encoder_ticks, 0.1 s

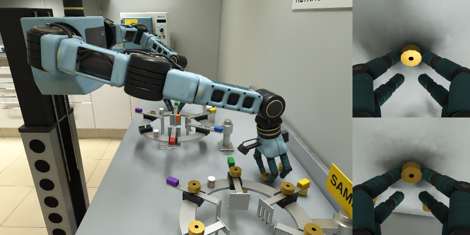R joints 80 25 -100 40 -86 60 91, 669 -257 26, 23 6 -97, -26 97 0, 23, tips 18 -19 132, 19 20 131, -19 19 131, -19 -18 131. L joints 86 76 -110 118 -89 63 22, 369 263 26, -7 -23 -97, 95 -31 1, 23, tips 19 19 131, 19 -20 132, -19 -18 131, -19 18 131. Torso joints 703. Base. Camera 408 -861 452, -3 92 -39, 100 3 0
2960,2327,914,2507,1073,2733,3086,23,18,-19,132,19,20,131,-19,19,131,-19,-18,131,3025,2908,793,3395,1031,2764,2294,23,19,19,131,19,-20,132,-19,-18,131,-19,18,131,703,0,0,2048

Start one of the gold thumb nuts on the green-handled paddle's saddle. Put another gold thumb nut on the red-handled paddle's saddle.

2957,2322,915,2498,1074,2732,3083,5,19,-2,124,19,-6,119,-19,-5,119,-19,6,119,3023,2906,792,3392,1030,2762,2294,6,19,8,126,19,1,123,-19,0,123,-19,0,123,703,0,0,2048
